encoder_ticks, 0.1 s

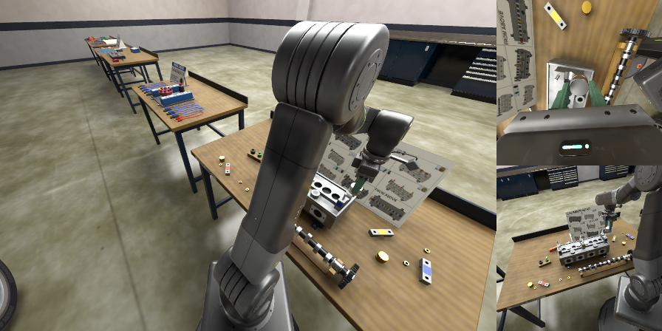R joints 48 25 85 0 70 -100, 320 -383 251, -1 0 -100, -80 60 0, 37. Torso joints 453. Base. Camera -85 -3 703, 75 -1 -66, -2 -100 0
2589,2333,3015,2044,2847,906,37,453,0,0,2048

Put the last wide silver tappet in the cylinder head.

2526,2355,2993,2048,2845,968,27,453,0,0,2048
